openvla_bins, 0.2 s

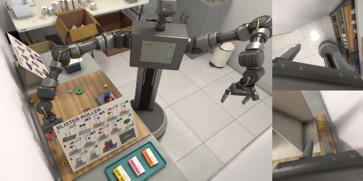R -424 283 1042, 35 93 12, -84 37 -41, 30. L 538 59 1038, -8 66 75, -100 -8 -3, 110. Base. Camera 1090, 8 -66 -75

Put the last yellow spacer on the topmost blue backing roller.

137 161 117 126 135 134 70 128 128 128 128 128 128 255 128 128 128
